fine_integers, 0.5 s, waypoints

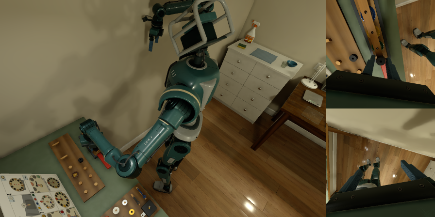R 328 -267 1274, 8 -2 -100, 0 -100 2, 110. L 438 352 910, 0 -1 -100, -85 -53 1, 31. Base. Camera 31 741 1810, 11 -67 -73, -95 -28 11
32813,-26737,127420,31159,-47,1285,11000,43805,35191,90980,27444,-15157,20,3074,0,0,0

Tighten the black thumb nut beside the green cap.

32822,-26742,127406,31159,-47,1283,11000,43788,35195,90992,31312,1701,71,3074,-2,0,-4
